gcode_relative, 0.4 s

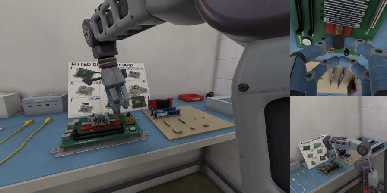R 723 115 81, 5 -21 -98, 98 21 0, 15, tips 18 -16 146, 18 16 146, -18 5 142, -18 -5 142. Base. Head -19 12. Camera 305 160 214, 92 -32 -22, -32 -95 0

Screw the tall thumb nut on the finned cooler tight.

G91 G1 X-13.1 Y4.3 Z0.0 A0.3 B-0.2 C-50.7 S0.6
M100 (thumb) -0.2 -2.1 1.0
M100 (index) 0.0 3.0 2.1
M100 (middle) 0.0 3.2 1.2
M100 (ring) 0.0 -3.2 1.2
